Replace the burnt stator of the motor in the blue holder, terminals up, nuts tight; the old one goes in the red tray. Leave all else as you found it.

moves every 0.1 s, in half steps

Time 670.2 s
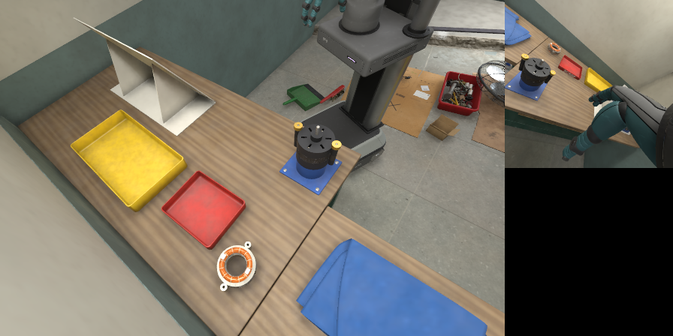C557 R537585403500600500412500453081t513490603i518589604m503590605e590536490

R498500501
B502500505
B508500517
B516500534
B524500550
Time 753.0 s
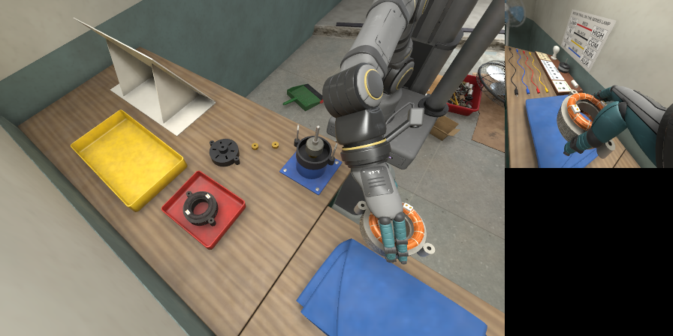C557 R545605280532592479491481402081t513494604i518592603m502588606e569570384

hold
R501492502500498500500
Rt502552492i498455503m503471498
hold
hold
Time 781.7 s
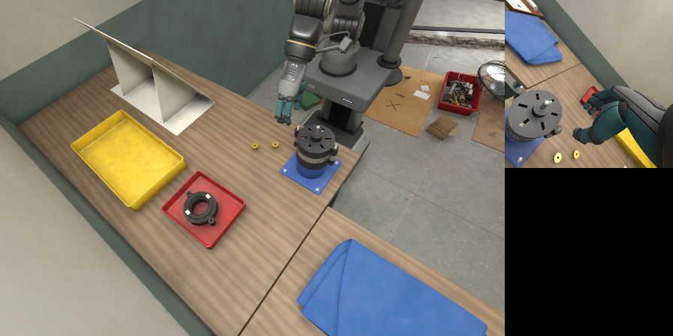C557 R510611352503600500443502418036t513515604i520565606m505564605e559570444

R416580546499506503500t500500501i500499500m501500500
R429600538t500499500i500499500m500500501
R441610533499506503500
R445612528
R449608528502504503500
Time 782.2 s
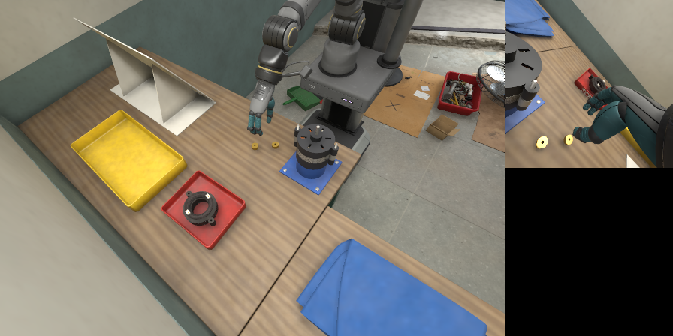C557 R495631360502600499440501420034t513516604i520563605m505563606e554571444

R454596525501504502500
R465574519
R475550513498502501500
R488524507
hold
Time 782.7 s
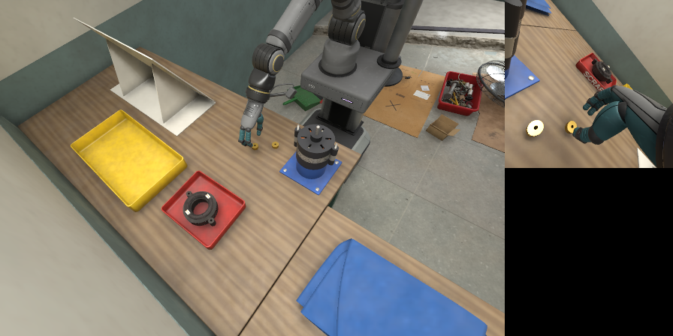C557 R488647363501600500438500421034t513516604i520562605m505563606e550574442

hold
R499526503
R499550505
R499562505
R498550504
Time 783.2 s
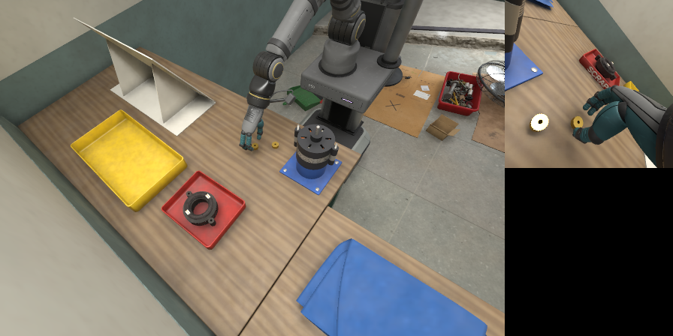C557 R487653364500600499438500421034t513516604i520562605m505563606e548575441

R498530501
R498514501
hold
Rt500502500i500498500m500496499
Rt500504500i500496500m500494499
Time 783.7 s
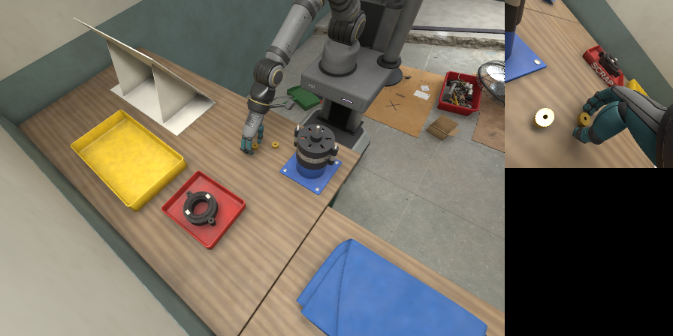C557 R487657364500600499438500421033t513516604i520562605m505562606e547576440

Ri500496500
Rt500504500i500496500m500495500
Rt500503500i500496500m500496500
Rt500503500i500496500m500496500
Rt500503500i500496500m500495500
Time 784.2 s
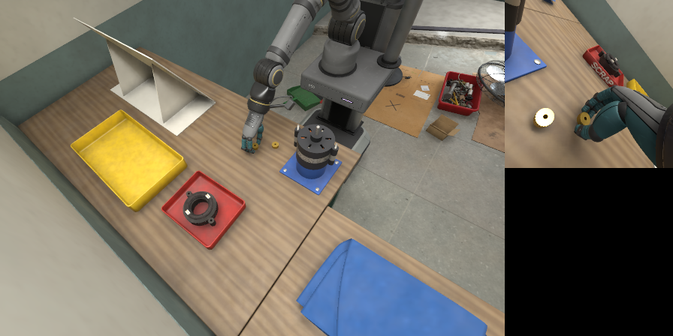C557 R487657364500600499438500421021t513521604i520556605m505554605e547576440

Rt500504500i500496500m500496500
Rt500504500i500496500m500496500
Rt500499500i500496500m500501500
Rt500501500i500500499m500499500
Rt500508498i500498499m500496498
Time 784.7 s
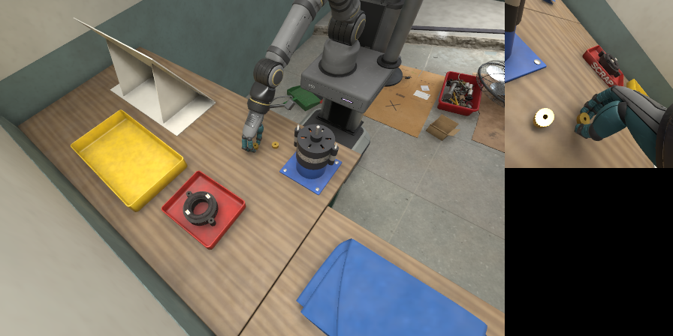C557 R487657364500600499438500421017t513522605i520552605m505552605e547576440

Rt501514496i499496498m500493497
Rt501512497m500495498
Ri499495499m500494498
hold
Rt501511497
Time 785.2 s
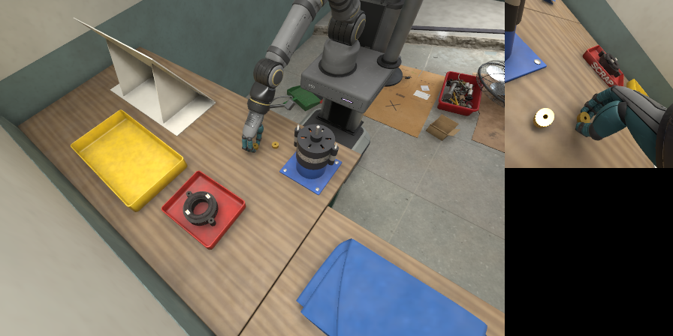C557 R487657364500600499438500421014t513525604i520552605m506551605e547576440

hold
Ri499494498m499494497
Rt500512496
R500496500
R500478500t500513496
